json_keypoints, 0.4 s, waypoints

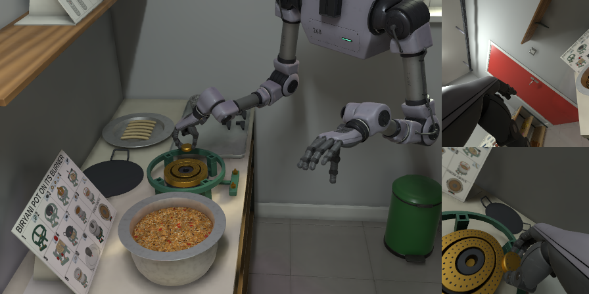R 416 -386 139, 0 1 -100, 57 -82 0, 35, tips 14 22 124, 23 72 125, 5 71 125, -12 43 56, -28 40 50. L 496 322 399, 65 17 -74, -76 20 -62, 96, tips 15 12 123, 26 -105 124, 5 -106 125, -16 -106 122, -40 -102 103. Base. Camera 1355 1026 1122, -53 -68 -51, -77 63 -4
{"right": {"points": [416.2, -387.1, 259.3, 400.8, -363.7, 139.4, 432.2, -409.0, 139.2], "thumb": [14.1, 21.6, 124.2], "index": [22.7, 71.9, 125.3], "middle": [5.0, 71.5, 125.0], "ring": [-11.8, 42.7, 55.8], "little": [-27.7, 40.0, 50.4]}, "left": {"points": [418.6, 301.5, 488.5, 452.4, 333.4, 363.6, 540.5, 310.4, 435.4], "thumb": [15.0, 12.0, 123.1], "index": [25.9, -105.4, 124.4], "middle": [5.0, -106.2, 125.3], "ring": [-16.1, -106.4, 121.7], "little": [-39.7, -102.0, 103.2]}, "base": [0.0, 0.0, 0.000]}

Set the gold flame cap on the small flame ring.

{"right": {"points": [461.6, -334.6, 234.4, 448.3, -320.6, 114.2, 476.7, -349.4, 114.6], "thumb": [20.1, 64.5, 106.1], "index": [20.8, 48.3, 118.2], "middle": [5.0, 49.7, 116.0], "ring": [-11.6, 42.8, 55.7], "little": [-27.3, 39.3, 51.0]}, "left": {"points": [418.8, 301.7, 488.7, 452.6, 333.3, 363.7, 540.7, 310.3, 435.5]}, "base": [0.1, 0.1, 0.000]}
